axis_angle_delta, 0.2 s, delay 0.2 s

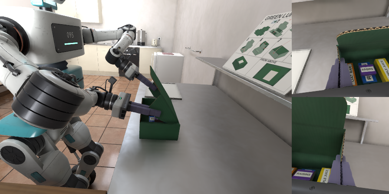R 514 -113 122, 98 1 -19, 1 -100 -2, 2. L 501 108 148, 81 4 -59, 6 -100 2, 2. Camera 479 -612 398, -2 92 -39, 100 5 5

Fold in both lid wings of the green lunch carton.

right position: 0.0 -0.1 -0.1; rotation: 0.16 -0.07 -0.99 0.3; gripper: 0.0
left position: 0.0 0.0 0.0; rotation: 0.27 -0.11 0.96 0.1; gripper: 2.6
